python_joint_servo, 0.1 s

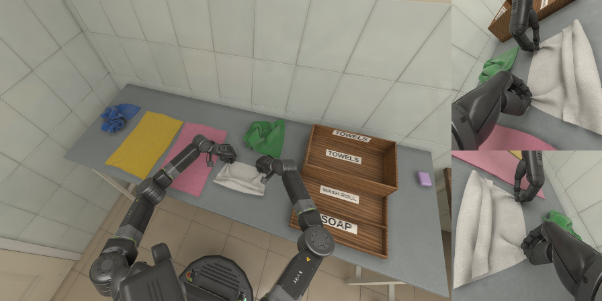R joints 85 26 -86 59 103 -51 -32, 644 -101 13, 2 2 -100, 54 84 3, 0, tips 15 50 119, 22 53 124, 4 54 124, -13 52 122, -28 54 109. L joints 71 18 -53 56 75 -66 -33, 647 80 13, 2 -3 -100, -53 85 -3, 0, tips 15 -46 120, 21 -57 124, 4 -54 123, -13 -53 122, -28 -55 109. Torso joints 254. Base. Camera 140 -170 1010, 48 24 -84, 35 -94 -7
right.servo_j([1.483, 0.450, -1.508, 1.022, 1.790, -0.885, -0.564])
right.gripper.move(0.000)
right.move_thumb(0.015, 0.050, 0.119)
right.move_index(0.022, 0.053, 0.124)
right.move_middle(0.004, 0.054, 0.124)
right.move_ring(-0.013, 0.052, 0.122)
right.move_little(-0.028, 0.054, 0.109)
left.servo_j([1.238, 0.311, -0.930, 0.978, 1.317, -1.152, -0.578])
left.gripper.move(0.000)
left.move_thumb(0.015, -0.046, 0.120)
left.move_index(0.021, -0.057, 0.124)
left.move_middle(0.004, -0.054, 0.123)
left.move_ring(-0.013, -0.053, 0.122)
left.move_little(-0.028, -0.055, 0.109)
torso.move(0.254)
base.move(0.000, 0.000, 0.000)

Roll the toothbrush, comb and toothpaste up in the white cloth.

right.servo_j([1.481, 0.450, -1.510, 1.022, 1.789, -0.885, -0.564])
right.move_thumb(0.019, 0.067, 0.110)
right.move_index(0.020, 0.039, 0.118)
right.move_middle(0.005, 0.048, 0.121)
right.move_ring(-0.013, 0.051, 0.122)
left.servo_j([1.238, 0.310, -0.932, 0.974, 1.315, -1.153, -0.579])
left.move_thumb(0.019, -0.067, 0.109)
left.move_index(0.020, -0.041, 0.118)
left.move_middle(0.005, -0.048, 0.121)
left.move_ring(-0.013, -0.052, 0.122)
